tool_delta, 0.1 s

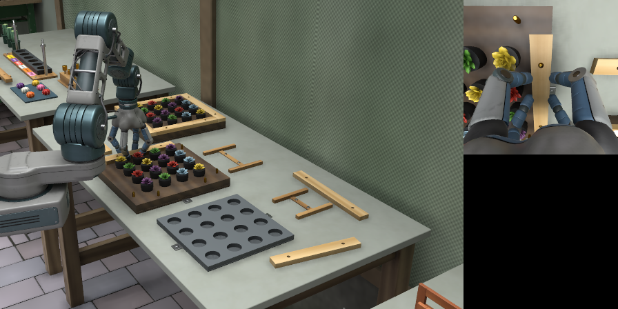R -320 851 1851, 0 100 0, 19 0 98, 47, tips 0 -33 157, 34 0 157, 0 34 157, -33 0 157. Base. Camera 894, 1 42 91, 100 -1 0

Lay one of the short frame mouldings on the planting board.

R500500500500500500501t500498500i502500500m500502500r498500500
